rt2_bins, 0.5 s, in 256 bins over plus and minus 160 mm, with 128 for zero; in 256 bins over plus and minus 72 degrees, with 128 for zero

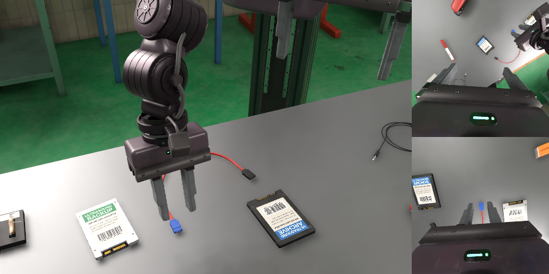R 651 44 59, 17 19 -97, 76 -66 0, 32. L 552 213 303, 0 0 -100, 0 -100 0, 110. Camera 1036 267 560, -70 -32 -64, -41 91 0

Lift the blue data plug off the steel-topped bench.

0 128 126 128 128 128 128 181 128 128 128 128 128 128 0
